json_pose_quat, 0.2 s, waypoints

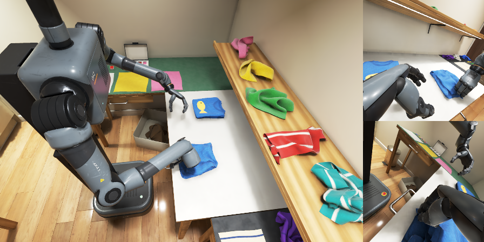R 430 -113 818, 1 0 -100, -13 99 0, 0, tips 16 38 124, 24 52 125, 6 52 125, -13 48 121. L 448 157 931, -15 -75 -64, -98 19 1, 59, tips 16 -9 123, 27 -85 124, 6 -85 125, -16 -85 121. Base. Camera 328 -573 1721, 13 63 -77, 99 -14 5
{"right": {"position": [0.430, -0.113, 0.818], "rotation": [0.005, -0.064, 0.998, 0.001], "gripper": 0.000, "thumb": [0.016, 0.038, 0.124], "index": [0.024, 0.052, 0.125], "middle": [0.006, 0.052, 0.125], "ring": [-0.013, 0.048, 0.121]}, "left": {"position": [0.448, 0.157, 0.931], "rotation": [0.327, 0.579, -0.697, 0.268], "gripper": 0.059, "thumb": [0.016, -0.009, 0.123], "index": [0.027, -0.085, 0.124], "middle": [0.006, -0.085, 0.125], "ring": [-0.016, -0.085, 0.121]}, "base": [0.000, 0.000, 0.000]}

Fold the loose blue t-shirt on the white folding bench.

{"right": {"position": [0.430, -0.115, 0.814], "rotation": [0.003, -0.060, 0.998, 0.001], "thumb": [0.023, 0.079, 0.103], "index": [0.022, 0.027, 0.113], "middle": [0.006, 0.040, 0.118], "ring": [-0.012, 0.048, 0.121]}, "left": {"position": [0.449, 0.157, 0.930], "thumb": [0.017, -0.009, 0.123]}, "base": [0.000, 0.000, -0.001]}
